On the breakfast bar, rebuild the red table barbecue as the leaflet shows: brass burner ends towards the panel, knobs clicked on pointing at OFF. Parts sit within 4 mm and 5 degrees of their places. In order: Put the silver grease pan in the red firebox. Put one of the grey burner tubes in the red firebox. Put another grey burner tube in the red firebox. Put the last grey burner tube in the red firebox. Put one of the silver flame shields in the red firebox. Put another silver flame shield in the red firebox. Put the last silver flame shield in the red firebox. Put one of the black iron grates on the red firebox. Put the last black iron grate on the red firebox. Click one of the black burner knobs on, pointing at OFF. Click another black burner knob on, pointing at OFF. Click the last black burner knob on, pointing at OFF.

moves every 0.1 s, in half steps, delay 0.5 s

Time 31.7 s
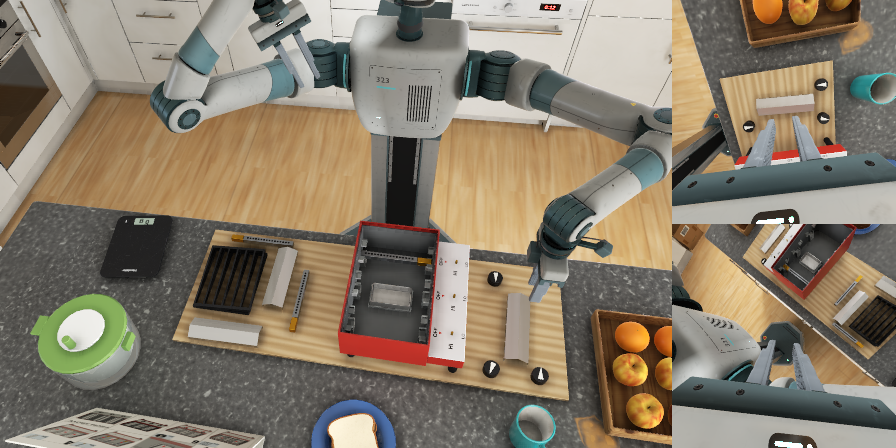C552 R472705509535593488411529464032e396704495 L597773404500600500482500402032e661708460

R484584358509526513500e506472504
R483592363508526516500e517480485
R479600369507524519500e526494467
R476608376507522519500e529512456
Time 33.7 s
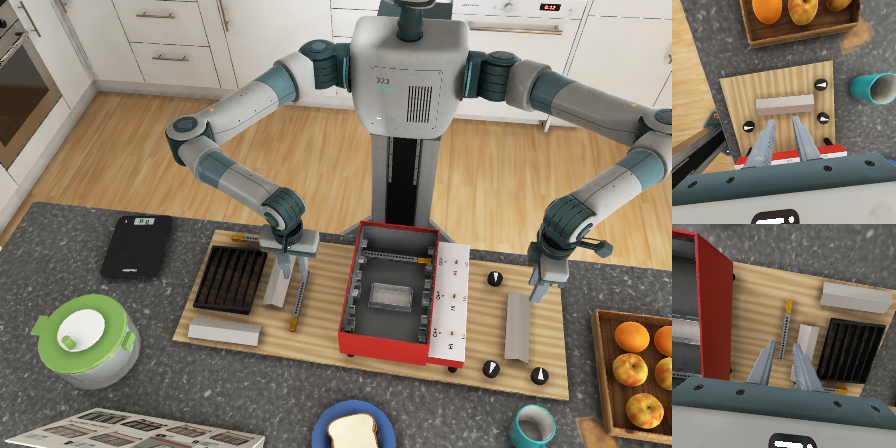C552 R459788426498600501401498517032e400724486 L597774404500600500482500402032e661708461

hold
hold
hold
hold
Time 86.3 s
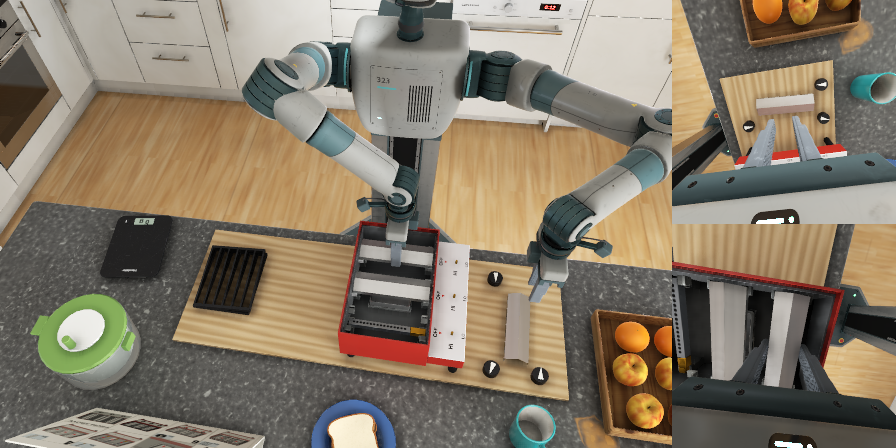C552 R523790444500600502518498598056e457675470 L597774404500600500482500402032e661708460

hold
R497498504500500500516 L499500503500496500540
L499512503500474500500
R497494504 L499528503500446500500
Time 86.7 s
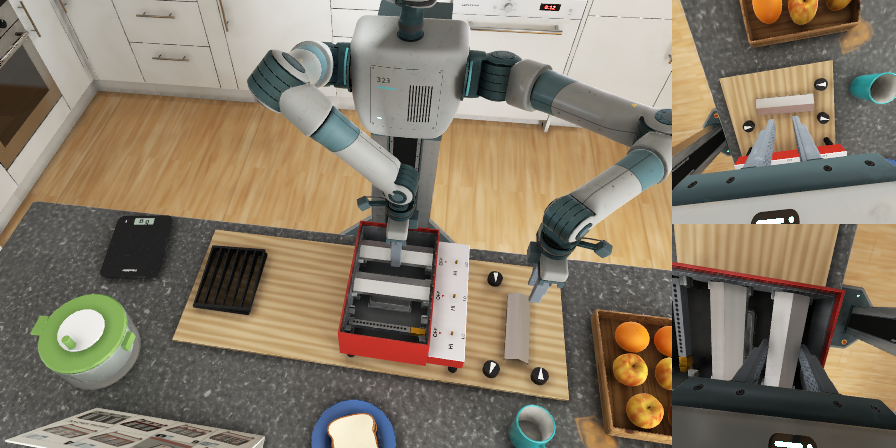C552 R523790444500600500517500598056e461671472 L597773404500600500482500402032e661708460

R495474503 L497540504500424500500
R490446503 L497546504500414500500
R472418503 L497548504500410500500
R450400503 L497546504500408500500e498512496
R419400503 L497546504500408500500
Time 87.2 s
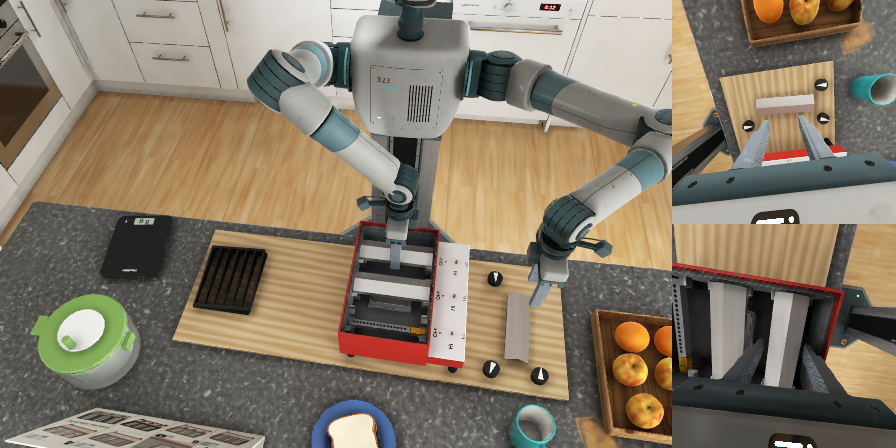C552 R523790444500600500517500598072e461671472 L597774404500600500485500401068e661708460

R394412502 L497546504499406498500
R374434503 L499546503499406498500
R362452502 L498548501500406500500
R354470504 L499548503500408500500
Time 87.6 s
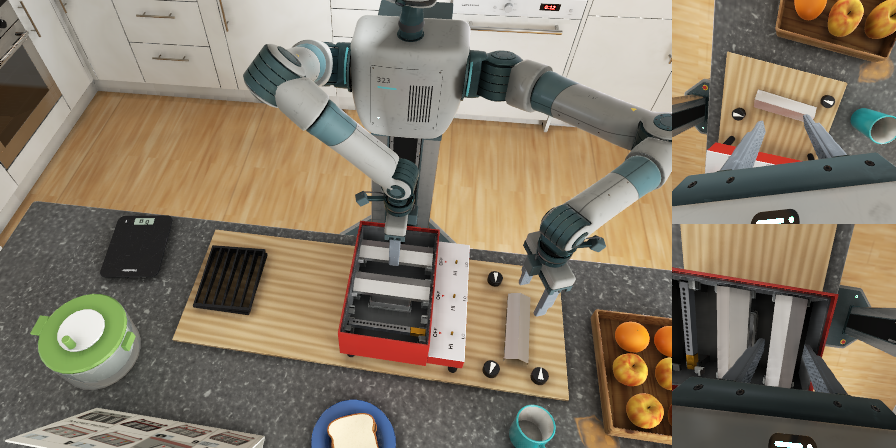C552 R522784444500600500517500598072e458668474 L597781404500600500527500404072e661711460

R352482503 L499550503498412501500
R350494504 L499554503500432500500e494520492
R349500502 L499556503500456500500
R350506504 L499542503500478500500
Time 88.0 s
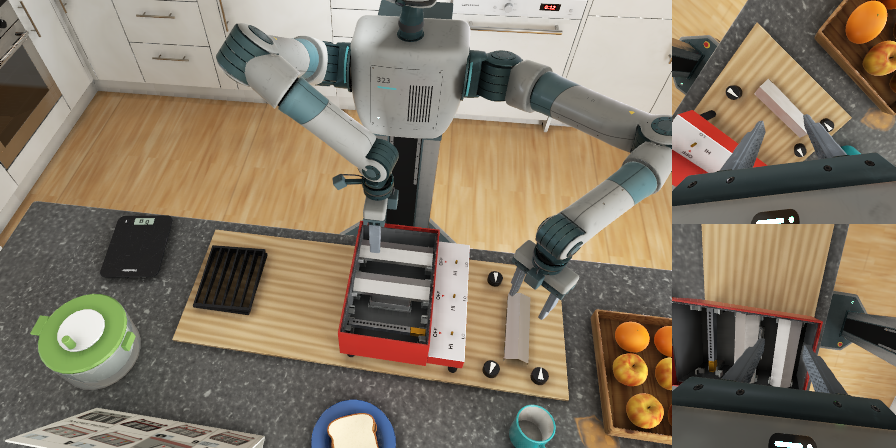C552 R508770444500600500517500598072e443662483 L597788404500600501569500428072e661713459

R350510504e387562555
R350512504e378588555 L499508503
R350514504e381594558
R349516502e392598557
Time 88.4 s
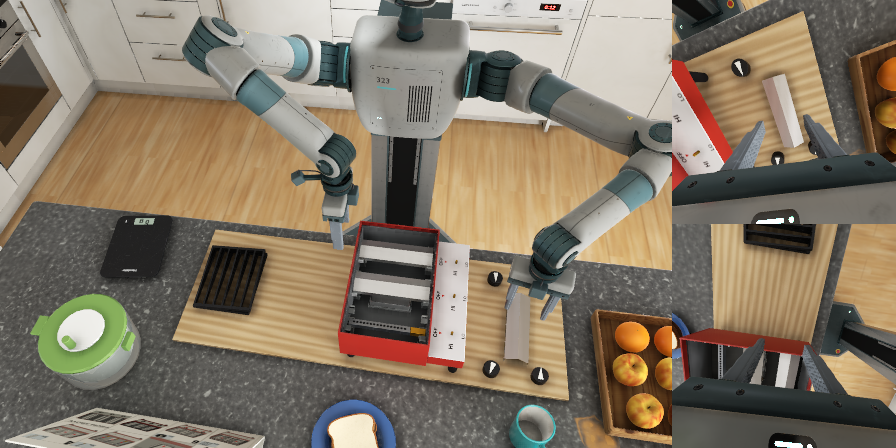C552 R485766444501600500517500598072e424664493 L597796404500600501594500467072e661716459

R349516502e409584559
R349518502e420584558
R351516501e430580557
R356514503
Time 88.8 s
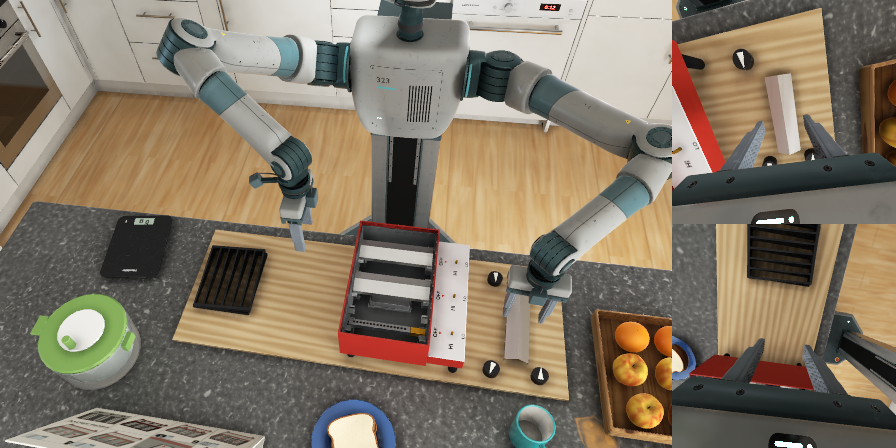C552 R462768444501600500517500598072e406671502 L597802404500600501597500476072e661718458

R365510503
R386506504
R410504503
R441500503
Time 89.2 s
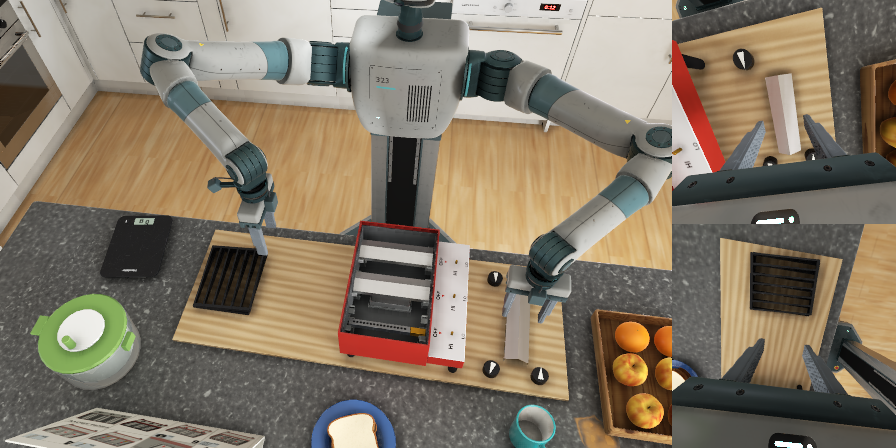C552 R439770444501600500517500598072e390685512 L597802404500600501597500476072e661718458

hold
hold
hold
hold
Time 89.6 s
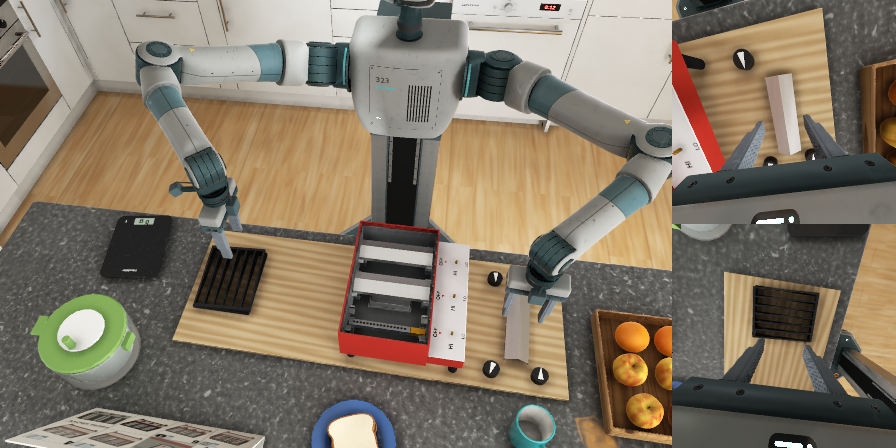C552 R418772444501600500517500598072e382695521 L597802404500600501597500476072e661718458

hold
hold
R503498501
R504498500
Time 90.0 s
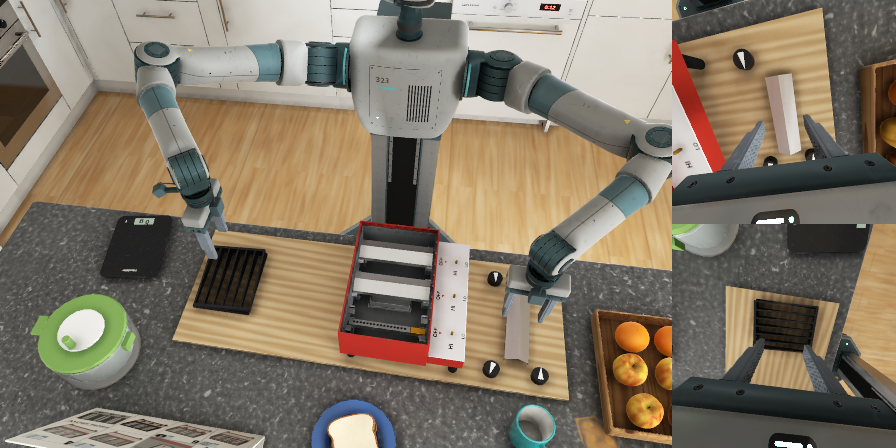C552 R410773444500600500517500598072e380697524 L597802404500600501597500476072e661718458

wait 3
R502498504
hold
hold
L500518500
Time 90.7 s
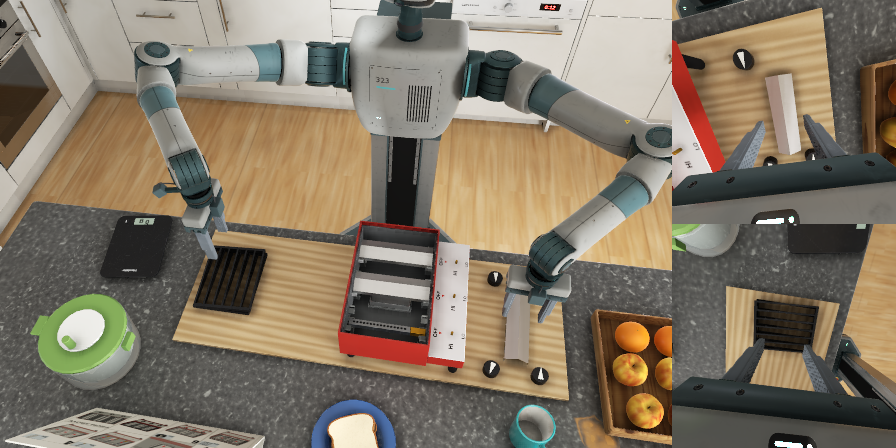C552 R410773444500600500518500598072e380697523 L597802404500600501597500476072e661718458

L500536500
L500558500
L500568500
L501564502
L501554502
L501534502
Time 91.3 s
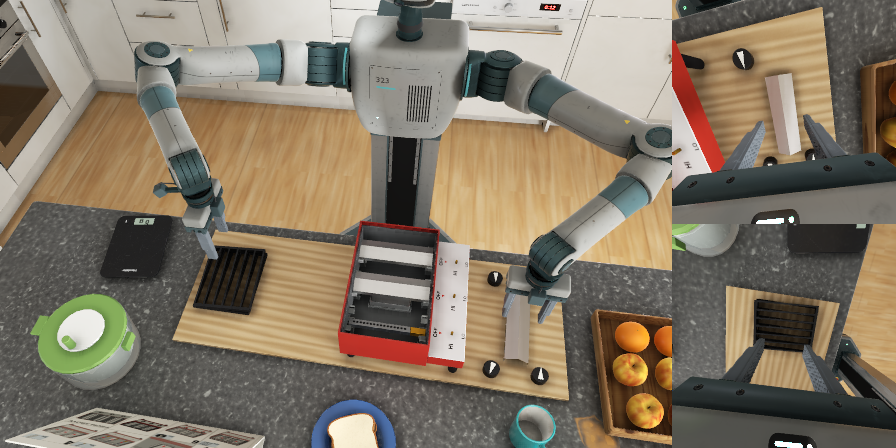C552 R411773444500600500518500598072e380697523 L597803404500600501597500476072e661718458

L501518502
hold
hold
hold
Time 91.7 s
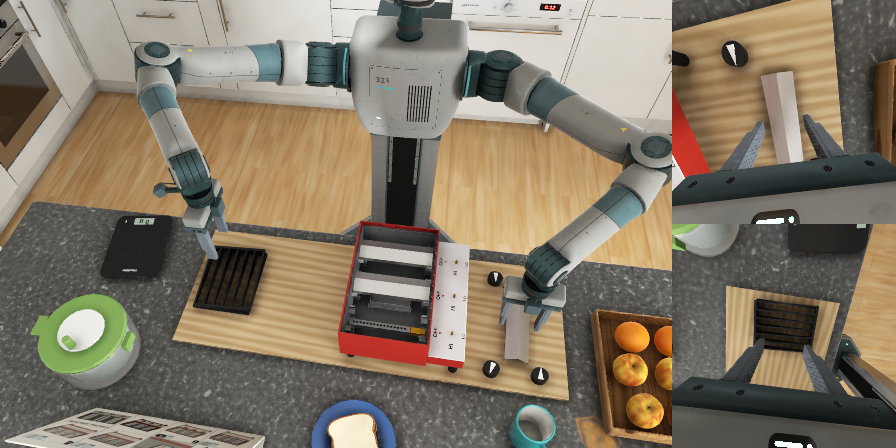C552 R411773444500600500518500598072e380697523 L597813404500600501597500476072e660723457

hold
hold
hold
hold
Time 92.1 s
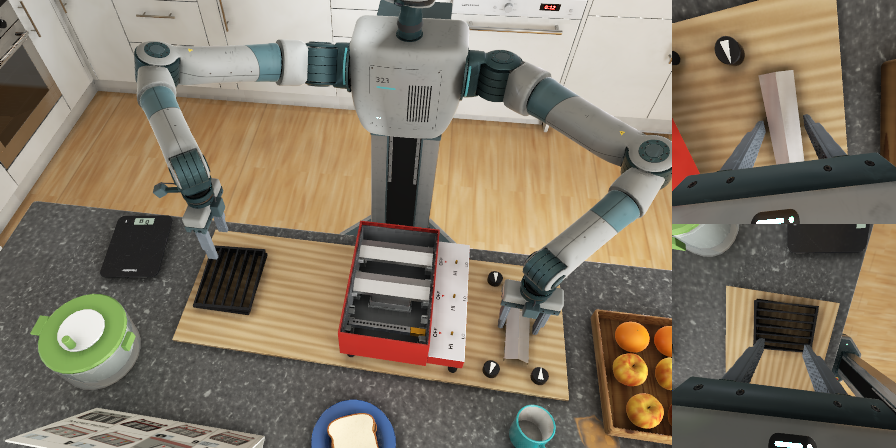C552 R411773444500600500518500598072e380697523 L597817404500600501597500476072e660725457

L502500504
hold
hold
L501498502500500500479
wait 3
L501498502500500500493
L501498502500500500504
hold
hold
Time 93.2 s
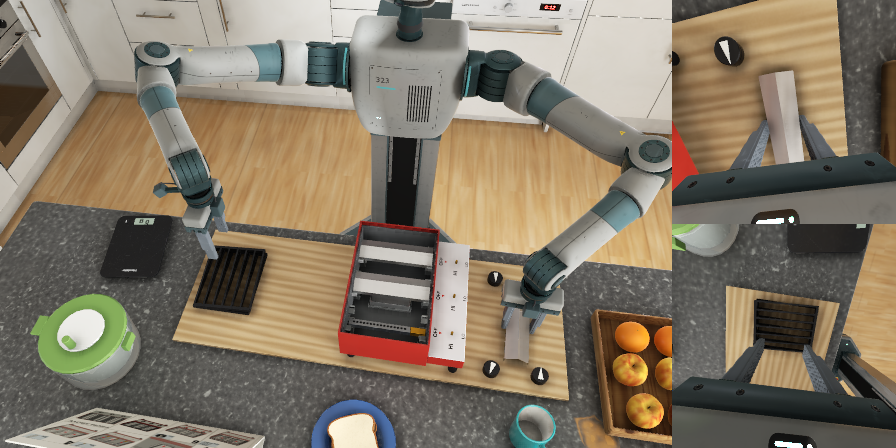C552 R411773444500600500518500598072e380697523 L597817404500600501597500476056e660725457

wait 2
L496470502
L492440502e494470496
L475402499498510501500e488450495
L458380497500522500500
L436370497500542500500
L419368494500556500500
L404376492500568500500
L393384491500574500500
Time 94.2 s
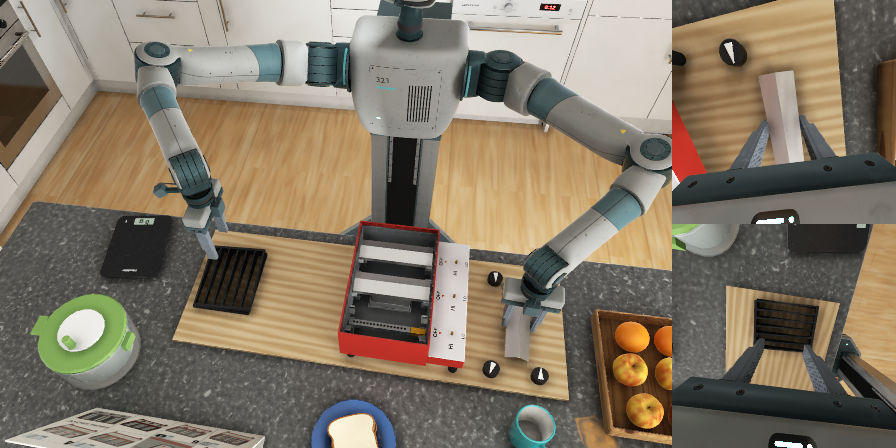C552 R411773444500600500518500598072e380697523 L596812404500600501597500476056e660724457

L384394491500576500500
L375404491500576500500e393452453
L367416489500576500500
L360428490500576500500
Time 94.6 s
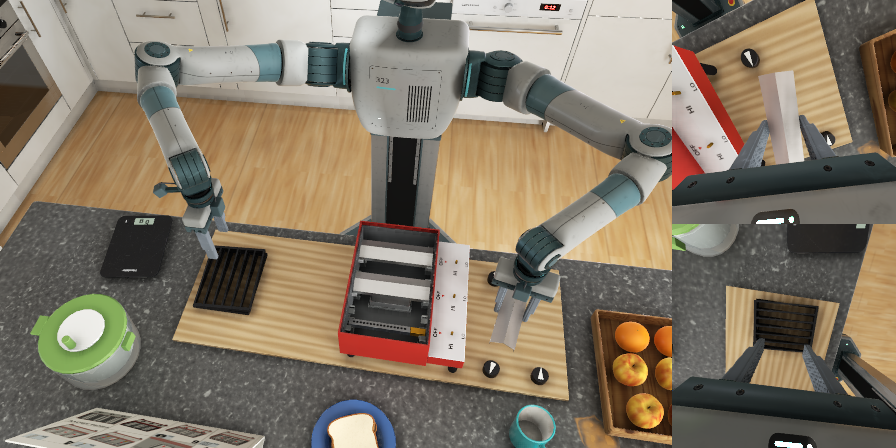C552 R411773444500600500518500598072e380697523 L587793403500600500590500456056e655715455

L355442488498576501500
L351456488498576501500
L348474487498576501500
L348492487498574501500
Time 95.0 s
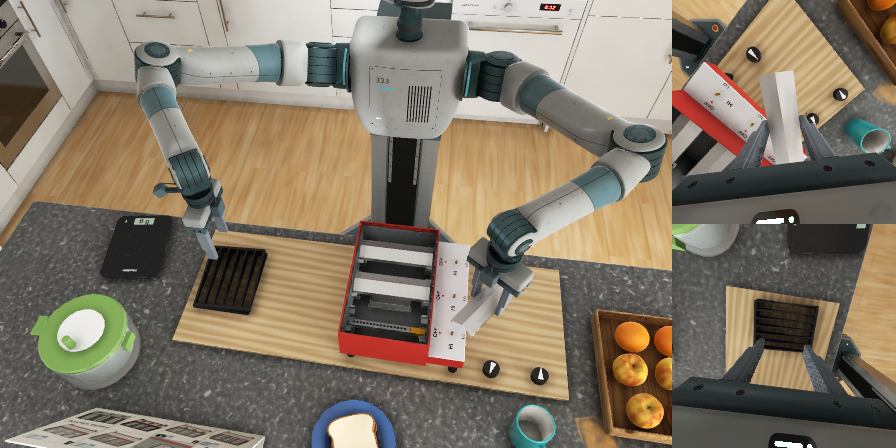C552 R411773444500600500518500598072e380697523 L569777401500600501565500424056e642707448

L353514489498572501500
L365532490498566501500e363524482
L388542491499550503500
L416540493499532503500
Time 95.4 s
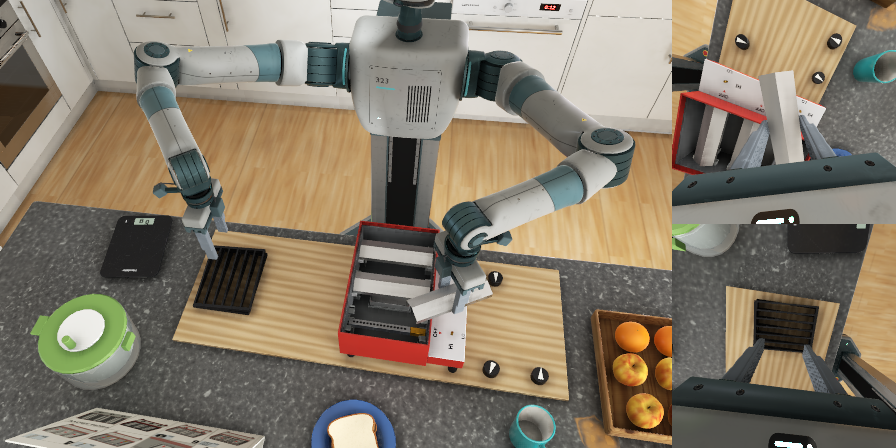C552 R410773444500600500518500598072e380697523 L546768399501600501529500404056e623702441

L449530497
hold
hold
hold
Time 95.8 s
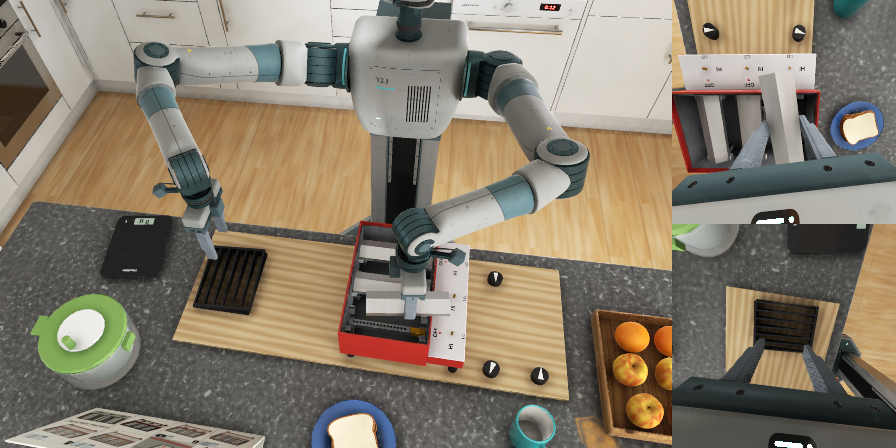C552 R410773444500600500518500598072e380697523 L523771396501600500492500400056e601704437

L502498504
hold
hold
hold
